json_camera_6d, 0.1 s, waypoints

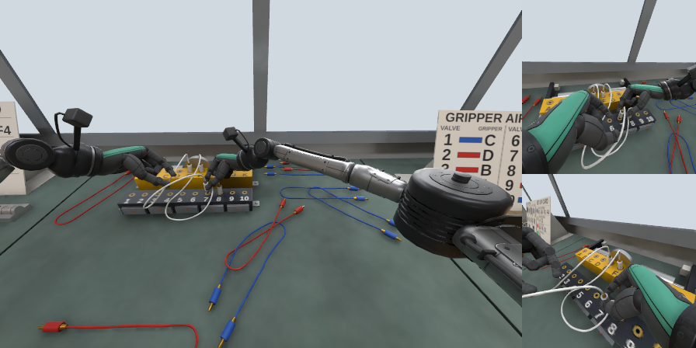R -160 28 560, -63 76 15, -45 -52 73, 3, tips 15 33 125, 16 58 126, 7 45 64, -10 43 57, -22 41 52. L -232 8 465, 69 57 45, 5 59 -81, 14, tips 15 -26 124, 15 -67 126, 6 -43 74, -10 -40 66, -22 -39 59. Base. Camera 429, 1 -82 -58
{"right": {"position": [-0.160, 0.028, 0.560], "rotation": [-0.632, -0.393, -0.668, -0.450, -0.516, 0.729], "gripper": 0.003, "thumb": [0.015, 0.033, 0.125], "index": [0.016, 0.058, 0.126], "middle": [0.007, 0.045, 0.064], "ring": [-0.010, 0.043, 0.057], "little": [-0.022, 0.041, 0.052]}, "left": {"position": [-0.232, 0.008, 0.465], "rotation": [0.724, -0.579, -0.375, 0.050, 0.586, -0.809], "gripper": 0.014, "thumb": [0.015, -0.026, 0.124], "index": [0.015, -0.067, 0.126], "middle": [0.006, -0.043, 0.074], "ring": [-0.010, -0.040, 0.066], "little": [-0.022, -0.039, 0.059]}, "base": [0.000, 0.000, 0.000]}

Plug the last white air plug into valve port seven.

{"right": {"position": [-0.160, 0.030, 0.562], "rotation": [-0.632, -0.393, -0.668, -0.449, -0.516, 0.729], "gripper": 0.001, "thumb": [0.016, 0.043, 0.122], "index": [0.018, 0.048, 0.123], "middle": [0.007, 0.045, 0.064], "ring": [-0.010, 0.043, 0.057], "little": [-0.022, 0.041, 0.052]}, "left": {"position": [-0.232, 0.009, 0.465], "rotation": [0.729, -0.580, -0.365, 0.055, 0.580, -0.813], "gripper": 0.015, "thumb": [0.016, -0.025, 0.124], "index": [0.015, -0.067, 0.126], "middle": [0.006, -0.043, 0.074], "ring": [-0.010, -0.040, 0.066], "little": [-0.022, -0.039, 0.059]}, "base": [0.000, 0.000, 0.000]}
